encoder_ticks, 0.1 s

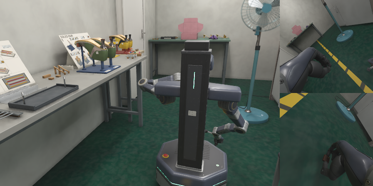R joints 35 38 -104 52 -1 -40 90, 521 -188 46, 0 1 -100, 96 -28 0, 10, tips 18 29 106, 18 64 108, 6 45 63, -10 42 56, -22 42 51. L joints 50 97 -55 134 68 -89 67, 395 96 609, 29 -10 -95, -91 27 -31, 0, tips 15 -41 123, 24 -50 125, 6 -49 125, -10 -41 60, -22 -40 55. Torso joints 40. Base. Camera -1382 -100 1203, 89 32 -32, 33 -94 -3
2451,2477,863,2634,2032,1595,3075,10,18,29,106,18,64,108,6,45,63,-10,42,56,-22,42,51,2613,3154,1417,3576,2824,1040,2813,0,15,-41,123,24,-50,125,6,-49,125,-10,-41,60,-22,-40,55,40,0,0,2048

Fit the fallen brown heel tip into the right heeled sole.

2465,2482,859,2660,2043,1580,3060,0,18,33,105,19,58,106,6,45,63,-10,42,56,-22,42,51,2613,3153,1416,3576,2824,1040,2813,0,15,-44,123,23,-48,125,6,-48,124,-10,-42,60,-21,-40,55,40,0,0,2048
